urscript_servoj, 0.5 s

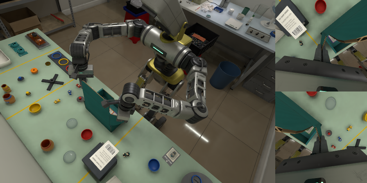R joints 89 29 -71 79 -95 98 -5, 538 -128 169, 12 12 -99, 81 -58 3, 2. L joints 92 33 -75 86 -92 96 5, 521 136 170, 13 -10 -99, -73 -68 -3, 2. Torso joints 331. Base. Camera 751 366 833, -49 -34 -80, -70 70 13
servoj([1.5537, 0.5029, -1.2387, 1.3850, -1.6642, 1.7175, -0.0918]) # right
rq_move(250) # right
servoj([1.6016, 0.5725, -1.3173, 1.4935, -1.6104, 1.6790, 0.0886]) # left
rq_move(250) # left
set_torso([0.331])
set_base([0.000, 0.000, 0.0000])

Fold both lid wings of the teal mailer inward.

servoj([1.5327, 0.5421, -1.2408, 1.5708, -1.7385, 1.6849, 0.3791]) # right
rq_move(254) # right
servoj([1.6000, 0.5841, -1.3333, 1.6538, -1.6998, 1.6588, 0.5684]) # left
rq_move(254) # left
set_base([0.000, 0.000, 0.0004])
